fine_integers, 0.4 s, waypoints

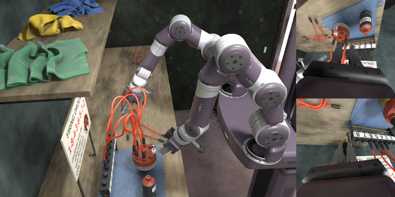R 589 -195 1036, 52 24 -82, -42 91 0, 14. L 402 96 1065, 48 -34 -81, 54 84 -4, 24. Base. Camera 430 814 1831, 3 -81 -58, -100 1 -6
58882,-19548,103638,-5501,24853,1657,1358,40213,9592,106538,7050,24356,-2780,2421,0,0,0

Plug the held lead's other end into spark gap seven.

63791,-9510,103269,-4678,24995,1475,11,39678,21588,107073,8983,25644,-2055,2421,-3,6,0
